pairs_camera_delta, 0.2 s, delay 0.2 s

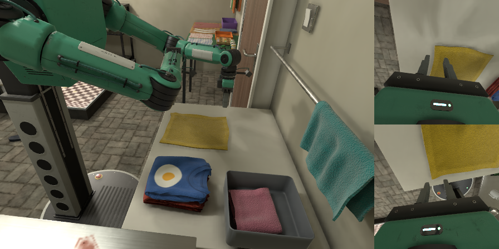R -68 -114 1060, -5 87 49, -10 48 -87, 36. L 177 -101 1047, -4 88 47, -10 46 -88, 36. Base. Camera 571, 3 -83 -55

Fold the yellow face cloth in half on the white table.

R: position x=+0 y=-1 z=+4 rotation rx=-0.6 ry=+0.2 rz=-0.3 | L: position x=+3 y=+2 z=-1 rotation rx=+0.3 ry=+0.1 rz=-0.2 | base forward=+0 left=+0 turn_left=+0.0
